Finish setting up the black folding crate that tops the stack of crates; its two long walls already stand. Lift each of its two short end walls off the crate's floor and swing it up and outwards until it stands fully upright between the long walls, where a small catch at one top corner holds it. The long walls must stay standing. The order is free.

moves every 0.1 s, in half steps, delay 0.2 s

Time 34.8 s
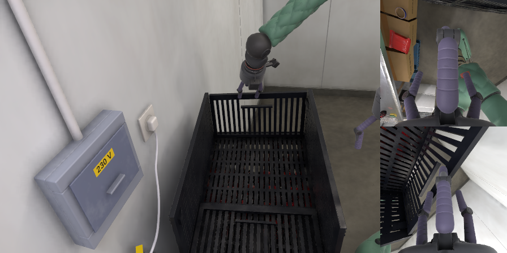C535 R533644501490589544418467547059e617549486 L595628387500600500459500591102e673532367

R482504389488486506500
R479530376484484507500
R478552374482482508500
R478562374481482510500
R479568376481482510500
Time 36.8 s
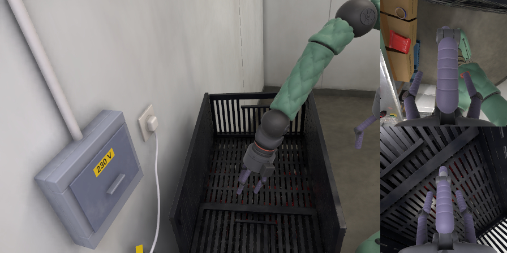C535 R517686420461592493410464523059e601576458 L595628387500600500459500591102e673532367

hold
hold
R503526495
R502552490500498500500
R504560484
R500544482
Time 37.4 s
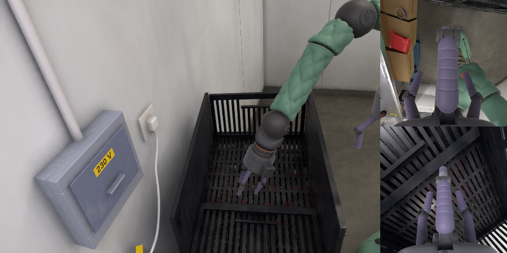C535 R517688420461592492410463522059e601578458 L595628387500600500459500591102e673532367

R498520475500500502500
R498502471 L504496499
R498478475498500502500
R498452483496500501500
R497422485493498503500
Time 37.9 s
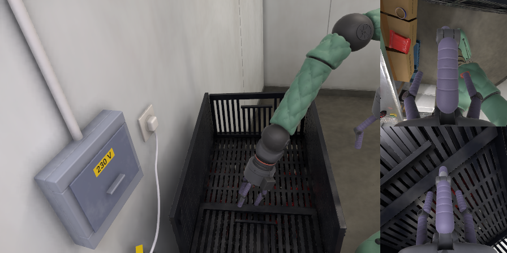C535 R516696415461592492410463522059e599584454 L595628387500600500459500591102e673532367

R497400479491498504500
R495384466491498504500
R494378454489500504500
R491378439487500503500
R490384428487498505500
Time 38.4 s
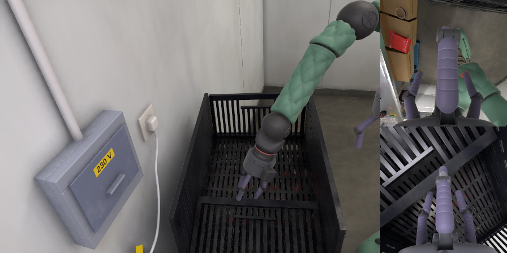C535 R515680412460591487410463522059e603572455 L595628387500600500459500591102e673532367

R487394413487498505500
R483406402487498505500
R481420393487500505500
R481436387487500505500
R480452383487500505500
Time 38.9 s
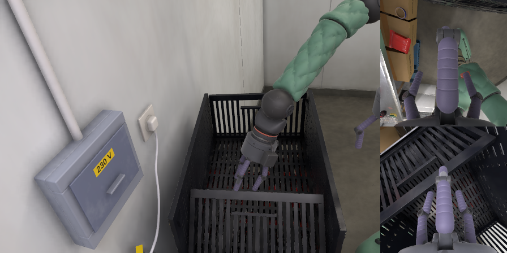C535 R513657397458589480410463523059e606564450 L595628387500600500459500591102e673532367

R477466386487500505500
R479480395488500506500
R484478408490498506500
R492478428
R496484444493498505500
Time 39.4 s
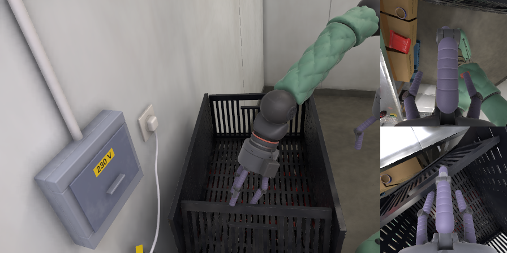C535 R508648375457586472411463526058e605571438 L594629387500600500459500591102e673532367

R497490467
hold
hold
hold
hold
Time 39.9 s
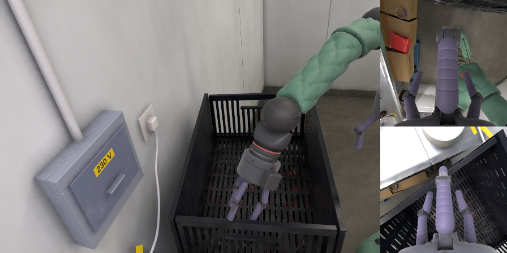C535 R507646366456584469411463526059e605574433 L595628387500600500459500591102e673532367

R503472507
R509444514500502500523
R527412525
R549398530500500500540
R570400534500500500540
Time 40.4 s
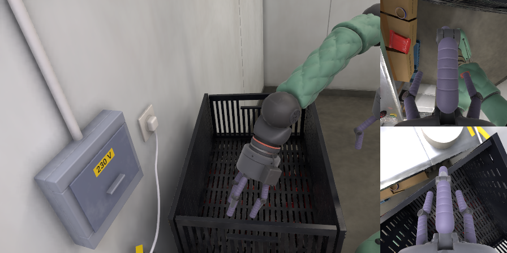C535 R508640368455584469411462527059e606569435 L595628387500600500459500591102e673532367

R582412537500500500537
R578434534
R563456529
R541476518
hold
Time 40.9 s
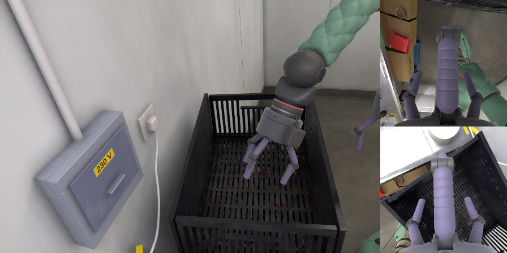C535 R522623374454583469412462527102e616549446 L595628387500600500459500591102e673532367

hold
R504496501
hold
hold
hold
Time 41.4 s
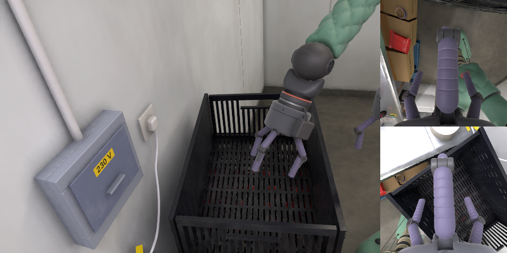C535 R524622375455584469411462527102e618547447 L595628387500600500459500591102e673532367

hold
hold
hold
hold
hold
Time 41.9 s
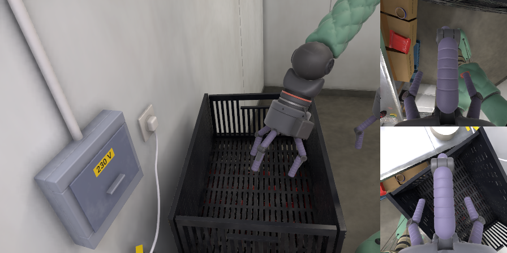C535 R524622376455584469411462527102e618547447 L595628387500600500459500591102e673532367

done
